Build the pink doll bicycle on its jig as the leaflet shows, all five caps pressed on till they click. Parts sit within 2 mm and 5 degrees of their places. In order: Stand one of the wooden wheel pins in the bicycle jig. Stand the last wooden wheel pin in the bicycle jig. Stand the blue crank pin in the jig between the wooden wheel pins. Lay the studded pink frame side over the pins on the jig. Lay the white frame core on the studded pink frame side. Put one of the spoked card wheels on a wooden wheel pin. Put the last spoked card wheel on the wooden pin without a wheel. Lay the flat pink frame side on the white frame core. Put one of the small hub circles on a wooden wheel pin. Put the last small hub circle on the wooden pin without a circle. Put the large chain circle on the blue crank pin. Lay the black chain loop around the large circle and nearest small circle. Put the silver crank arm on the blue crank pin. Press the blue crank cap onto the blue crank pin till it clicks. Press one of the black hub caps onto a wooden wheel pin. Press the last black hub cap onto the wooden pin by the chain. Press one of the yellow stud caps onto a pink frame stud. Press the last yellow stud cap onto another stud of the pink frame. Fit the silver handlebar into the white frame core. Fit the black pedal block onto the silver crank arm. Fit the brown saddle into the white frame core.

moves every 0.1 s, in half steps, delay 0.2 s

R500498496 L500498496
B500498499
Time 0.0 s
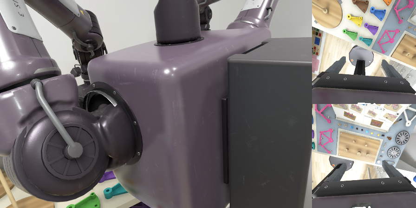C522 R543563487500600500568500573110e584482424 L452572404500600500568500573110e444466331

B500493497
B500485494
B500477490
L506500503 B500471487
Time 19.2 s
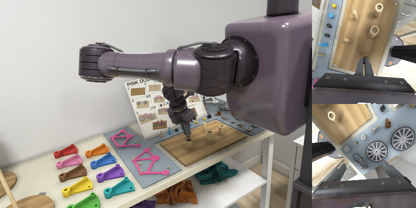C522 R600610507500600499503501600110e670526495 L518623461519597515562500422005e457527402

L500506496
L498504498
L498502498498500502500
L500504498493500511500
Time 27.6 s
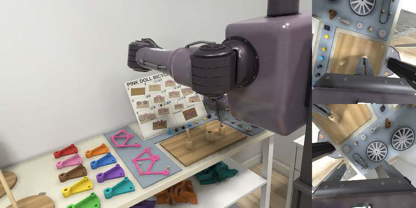C522 R600610507500600499503501600110e670527495 L558623483519597515563500422005e484532438

hold
L500502496
L500506496
L500508496
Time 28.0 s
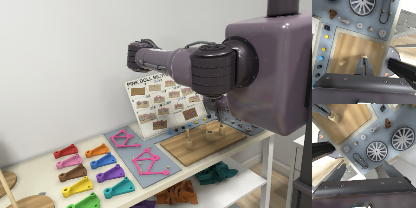C522 R600610507500600499503501600110e670527495 L558623483519597515563500422005e484532438

L500508496
L500506496
L498504496
L498504496496500504500
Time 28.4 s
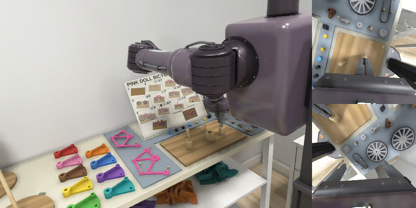C522 R600610507500600499503501600110e670527495 L558625483519597515563500422005e484533438

L500504498491500511500
L502502500486500520500
L502504500484500522500
L502504500484500520500e562482531
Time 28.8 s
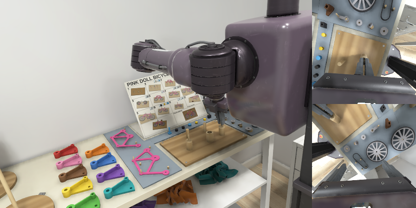C522 R600610507500600500503500600110e670527495 L559626483511599509563500422005e490532443

L500502500488500516500
L500500498
hold
L500500498500500500500
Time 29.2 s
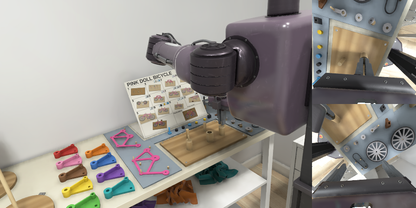C522 R600610507500600499503501600110e670526495 L559627483500600500563500422005e501530447

hold
hold
L500500498502500500510
hold
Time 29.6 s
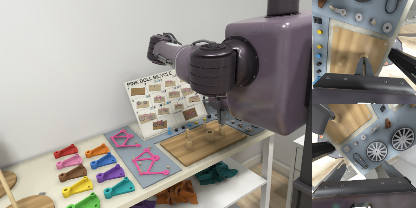C522 R600610507500600499503501600110e670526495 L559627483500600500563500422005e501530448

hold
hold
hold
hold
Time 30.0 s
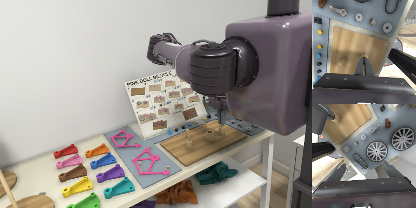C522 R600610507500600499503501600110e670526495 L559627483500600500563500422015e501530448

L500490496
L500468496e500474498
L488456499500500500509e497456494
L461458509
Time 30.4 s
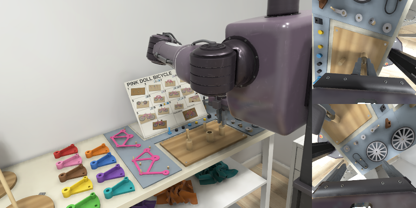C522 R600610507500600499503501600110e670526495 L559624483500600500563500422015e500527447

L432470518
L410484524
L400494526
L399498528
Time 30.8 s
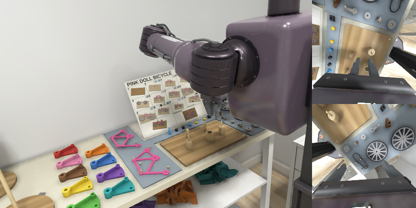C522 R600610507500600499503501600110e670526495 L546618487500600500563500422024e493521443

L399498528
L399498528e474494481
L399500528e480492484
L401502528
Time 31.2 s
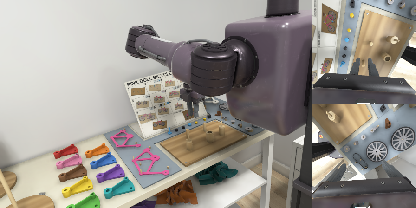C522 R600610507500600499503501600110e670526495 L523618494500600500563500422024e484520437

L406514525
L420538521
L441552515
L470552505
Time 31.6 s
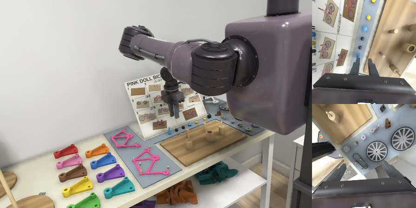C522 R600610507500600500503500600110e670526495 L503622500500600500563500422024e481522435

L492538499
L500518496
hold
hold
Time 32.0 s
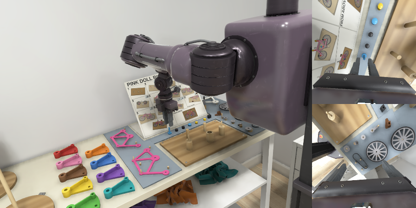C522 R600610507500600499503501600110e670526494 L499630501500600500563500422024e481527436

hold
L498514498
L500528498
L500532496
L500528496
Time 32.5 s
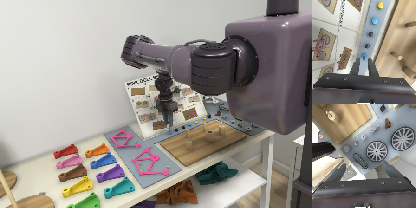C522 R600610507500600499503501600110e670526495 L499633501500600500563500422024e482529437

L500516496
hold
hold
L500498498500500500476
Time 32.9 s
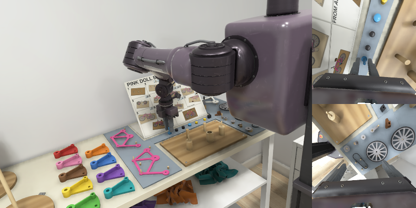C522 R600610507500600499503501600110e670526495 L499638501500600500563500422024e482532437

hold
hold
hold
hold
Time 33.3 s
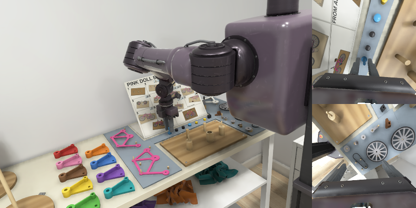C522 R600610507500600499503501600110e670526495 L499638501500600500563500422023e482532437

hold
L500496496
L500490496
L500480498
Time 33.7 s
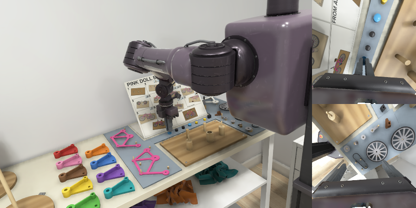C522 R600610507500600499503501600110e670526495 L499638501500600500563500422007e482532437

L500474498e502480502
L500474496
L500482498
hold
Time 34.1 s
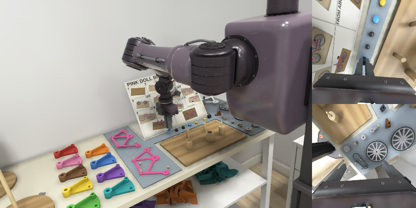C522 R600610507500600500503500600110e670526495 L499633501500600500563500422007e482528437

hold
hold
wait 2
L499498494
hold
